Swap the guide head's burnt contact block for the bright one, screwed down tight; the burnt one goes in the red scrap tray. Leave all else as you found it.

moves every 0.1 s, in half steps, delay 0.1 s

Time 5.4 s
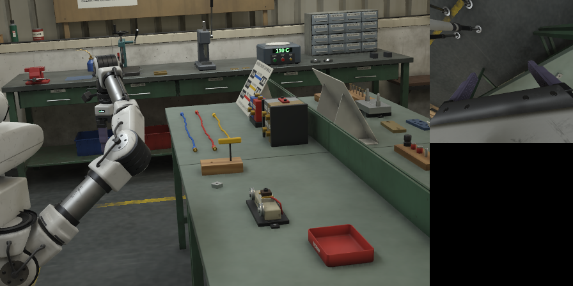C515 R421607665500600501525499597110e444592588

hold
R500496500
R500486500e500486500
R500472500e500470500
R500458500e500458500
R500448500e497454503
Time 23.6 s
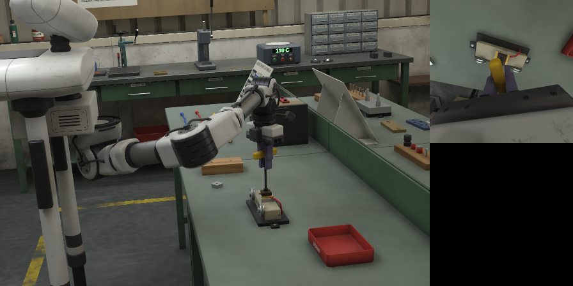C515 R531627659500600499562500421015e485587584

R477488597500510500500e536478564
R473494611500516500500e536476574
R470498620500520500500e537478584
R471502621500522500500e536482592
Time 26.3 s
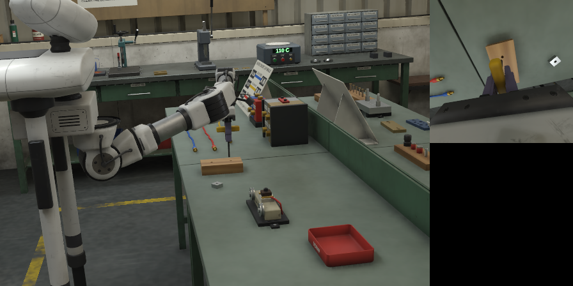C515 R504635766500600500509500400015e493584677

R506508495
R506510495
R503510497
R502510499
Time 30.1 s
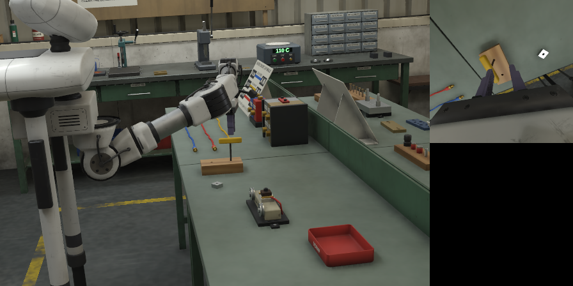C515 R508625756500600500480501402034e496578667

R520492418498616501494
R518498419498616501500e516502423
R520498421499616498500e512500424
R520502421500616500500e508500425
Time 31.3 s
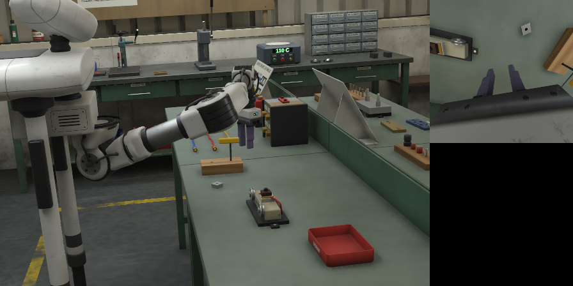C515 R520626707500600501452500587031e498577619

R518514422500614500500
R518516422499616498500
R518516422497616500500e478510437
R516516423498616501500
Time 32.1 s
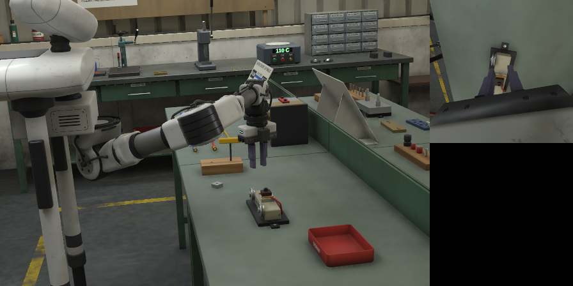C515 R527632677500600500585500552027e488578593

R519536424500568500500
R513538444500540500495
R505538469
R501532489500504500500
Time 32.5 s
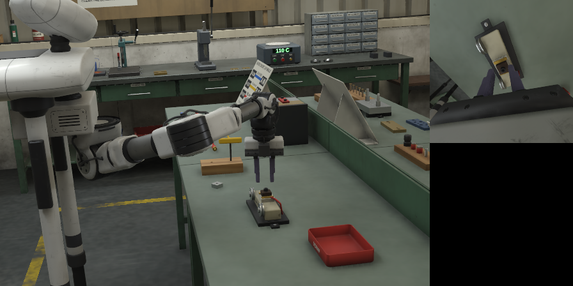C515 R531640660500600500600500493030e483582583

R502522496500500500477
R500510500500500500500
R500504500
hold
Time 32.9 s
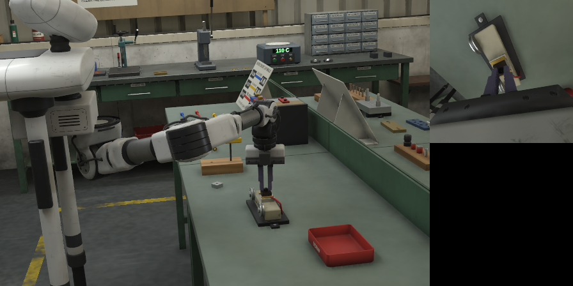C515 R531644658500600500600500492012e483584582

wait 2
R500504500500452500500e503508500
R500504500500402500500
R500504500500376500500e507530496
R500504500500376500500
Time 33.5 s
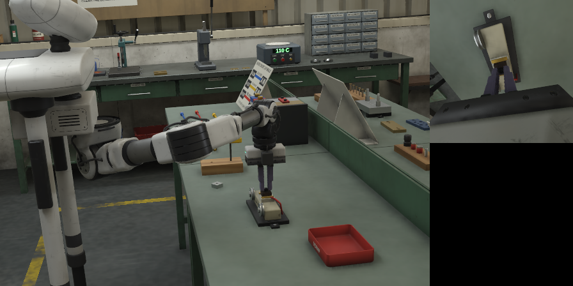C515 R531644658500600500599500512012e483586581

R500504500501374502500e506528498
R501504502501374502500
R501504502501374502500e506524500
R501504502500374500500
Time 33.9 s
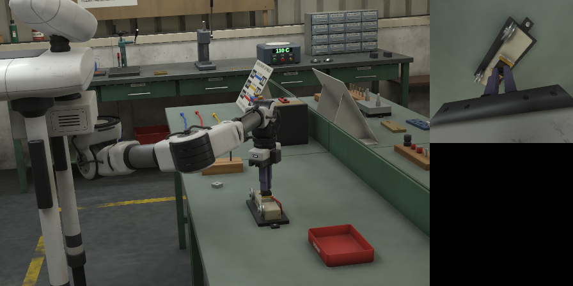C515 R531644658500600500555500584012e484592581

R501504502500374500500e504522499
R501504502500374500500
R501504502501374502500e504522499
R501504502501374502500
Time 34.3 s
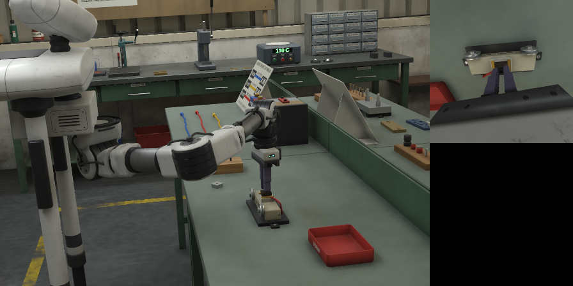C515 R531644658500600500461500592012e485596581

R501504502501374502500e503516500
R501504502503374500500
R501504502503374500500e503516503
R501504502500374500500
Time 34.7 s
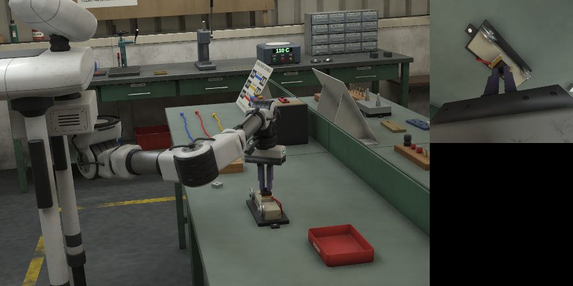C515 R531644658500600500404500530012e486600581

R501504502500374500500e503516500
R501504502501374502500e497486497
R500504503501374502500e497476500
R501504502500374500500
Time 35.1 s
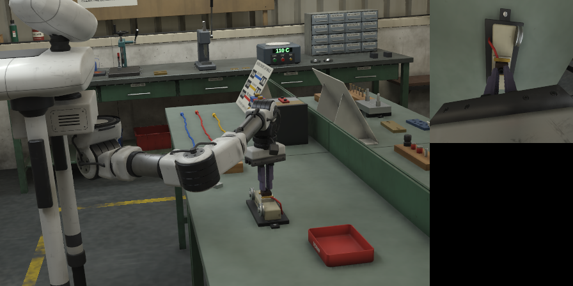C515 R531644658500600500416500446012e486601581

R501504502502374499500e500516497
R501504502503374500500
R500504503501374502500e502514499
R500504503501374502500e498484501
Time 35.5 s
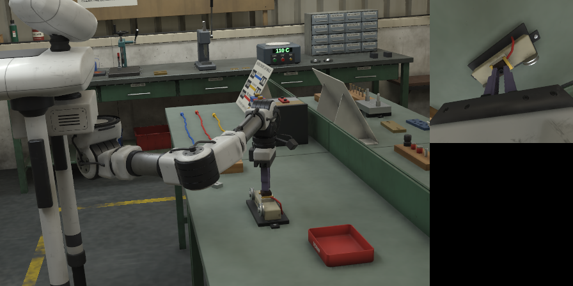C515 R531644658500600500488500401012e486602581

R500504500501374502500e496480498
R500504500501382502514
R500504500501424502509e501504502
R500504503500480500500
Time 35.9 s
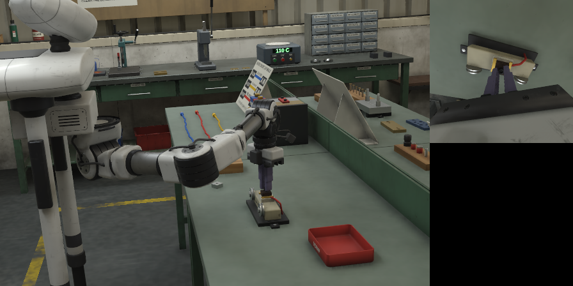C515 R531644658500600500559500420012e486600581

R501504502500546500500
R500500500500594500500e497492497
R499498498500620500500
R500498500499626498500e495480497
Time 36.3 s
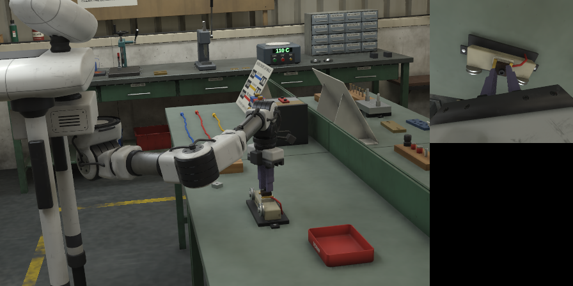C515 R531645659500600500559500420021e486599581

R501500502499626498500e496474501
R500500500500626500500
R500500500500626500500e497476503
R500500500500626500500
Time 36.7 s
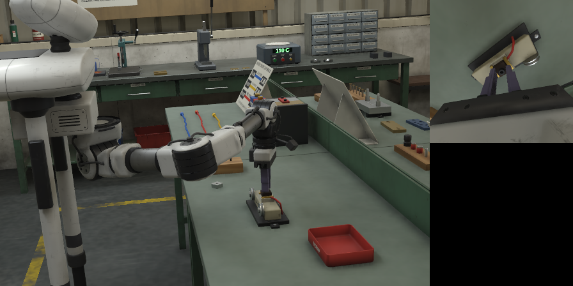C515 R531644658500600500466500406021e485595581

R500500500497626500500e496474501
R500502500498626501500
R500500500500626500500e494472502
R500500500500626500500
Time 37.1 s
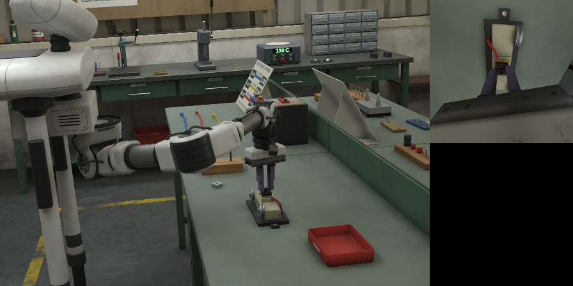C515 R531645658500600500410500457021e484591581

R499500498497626500500e493466504
R500500500499626498500
R500500500499626498500e491466505
R500500500500626500500
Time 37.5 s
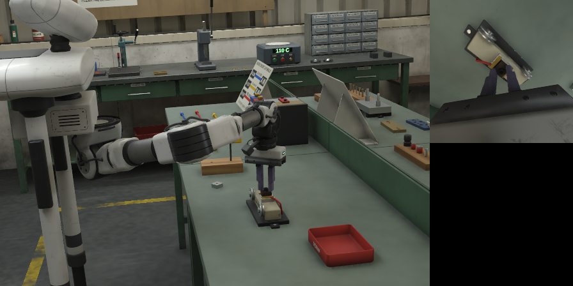C515 R531645658500600500415500553021e483585582

R500500500500626500500e497488503
R500500500500626500500
R500500500500626500500
R500500500500626500500e502504499
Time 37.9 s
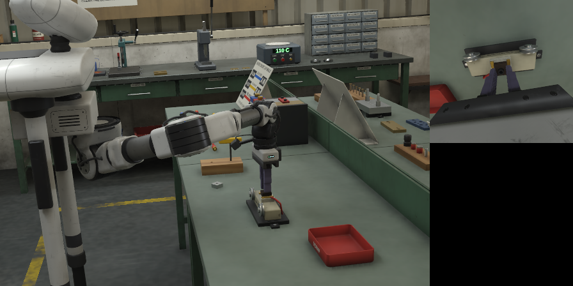C515 R531645658500600500476500597021e482581582

R500500500500626500500
R500500500500626500500e500500500
R500500500497626500500e501502502
R500500500499626498500
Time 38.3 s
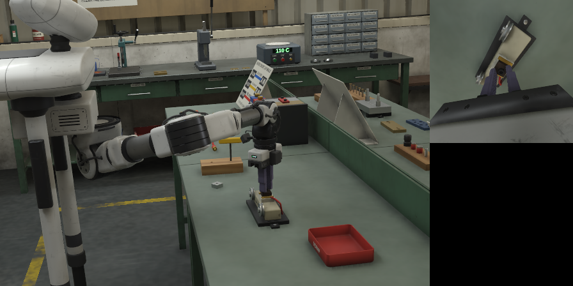C515 R531645658500600500569500573021e482580582

R500500500499626498500
R500500500500616500486e492472506
R500500500500574500500
hold
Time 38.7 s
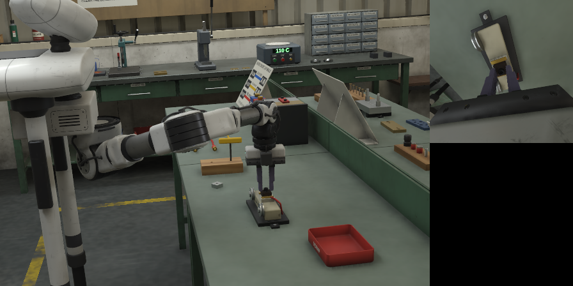C515 R531645658500600500600500504021e481578583

hold
hold
hold
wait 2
R500500500500450500500
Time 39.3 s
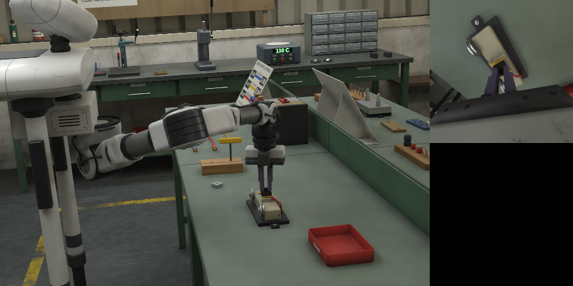C515 R531645658500600500598500482012e481577584

R500500500500402500500e506528492
R500500500501376502500
R500500500501376502500e508532494
R500500500501374502500
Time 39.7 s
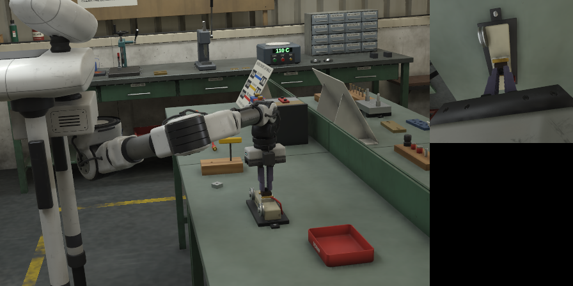C515 R531645658500600500593500536012e482582582

R500500500500374500500e506528495
R500500500501374502500
R501500502501376502500e506524498
R501500502503374500500
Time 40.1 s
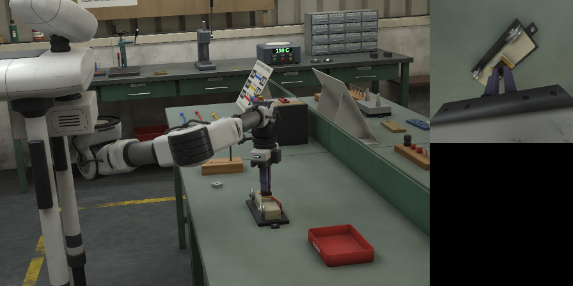C515 R531645658500600500531500595012e484588581

R501500502503374500500e504520499
R501500502503374500500
R501500502502374499500e504522499
R501500502502374499500
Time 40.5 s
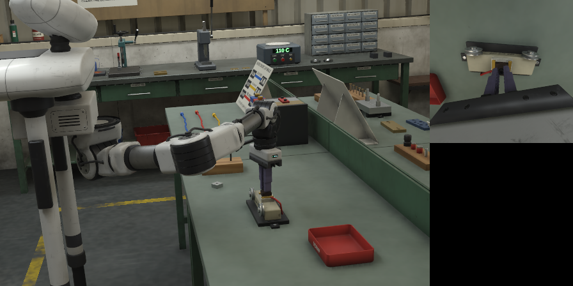C515 R531644658500600500456500590012e485593581

R501500502500376500500e505516503
R501500502501376502500
R501500502501374502500e504518502
R500500503503374500500
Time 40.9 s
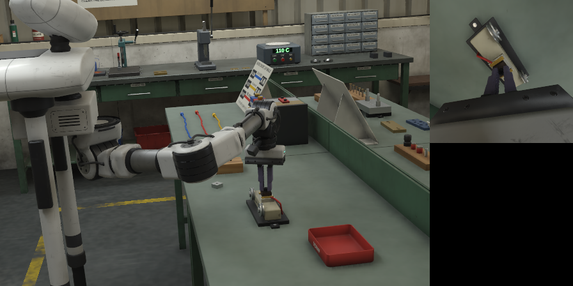C515 R531644658500600499401500513012e486597581

R500500503503374500500e502516499
R500500503503374500500
R500500503501374502500e504510505
R500500503501374502500e503504503
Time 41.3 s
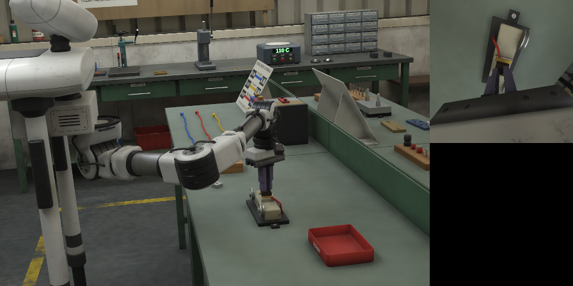C515 R531644658500600500427500431012e486601581

R500500503503374500500e497480500
R498500501503374500500e496486495
R498500501503374500500
R498500501501374502500e502514499
